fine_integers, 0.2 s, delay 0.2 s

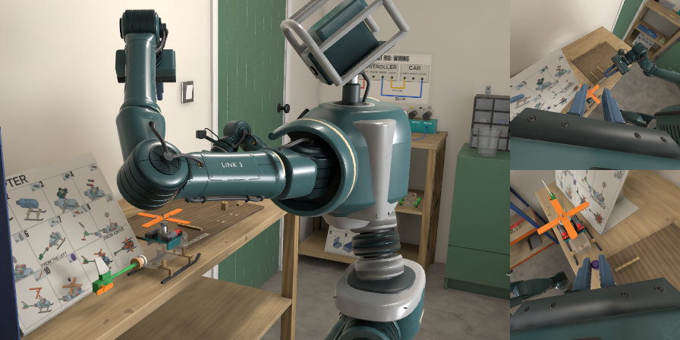R 452 -66 1012, 28 65 -71, 92 -39 0, 15. L 404 195 1300, 39 -67 -63, -86 -52 2, 27. Base. Camera -267 1161 1423, 39 -89 -24, -91 -41 2
45191,-6592,101198,-21415,-14245,-8846,1485,40390,19488,129988,21806,-12182,10292,2712,0,0,0

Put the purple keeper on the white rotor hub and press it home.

45041,2866,104020,-19467,-16173,-8025,9,40394,19501,129979,21796,-12181,10296,2712,2,-8,1
